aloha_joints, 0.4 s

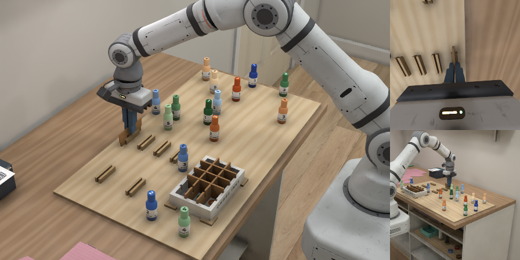R joints -14 45 77 0 58 -78, 681 161 45, -1 0 -100, 100 4 -1, 3. Torso joints 405. Camera -103 1093 894, 43 -69 -58, -84 -55 3
[-0.252, 0.781, 1.347, 0.006, 1.021, -1.367, 0.03, 0.405]

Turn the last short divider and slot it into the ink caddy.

[-0.254, 0.735, 1.328, 0.007, 1.086, -1.295, 0.00, 0.405]
